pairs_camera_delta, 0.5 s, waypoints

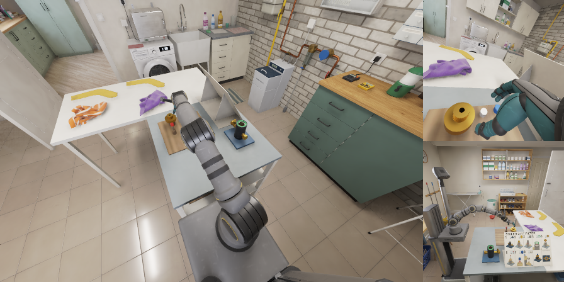R -212 -196 871, -40 47 79, 21 -79 58, 57, tips 13 5 104, 18 75 105, 3 74 105. Base. Head -26 50. Camera 695, 0 -64 -77

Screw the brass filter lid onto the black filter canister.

position x=-58 y=+14 z=+46 rotation rx=+1.4 ry=-6.7 rz=-0.7 grip=-6 thumb thumb_x=+0 thumb_y=+2 thumb_z=+0 index index_x=+0 index_y=-3 index_z=+0 middle middle_x=+0 middle_y=-4 middle_z=+0 | base forward=+0 left=+0 turn_left=+0.0 | head pan=+0.1 tilt=+0.0
